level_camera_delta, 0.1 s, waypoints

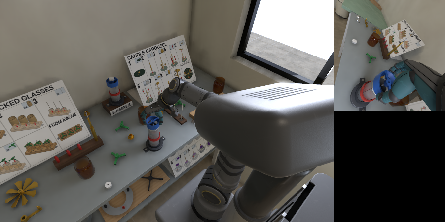R -59 654 584, 0 100 -2, -99 0 12, 52, tips 12 7 104, 18 71 105, 3 72 105. Base. Camera 816, 0 71 71, 100 0 0

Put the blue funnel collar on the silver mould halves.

R501505500500500500486t501517498i499489499m500494499 B499501500
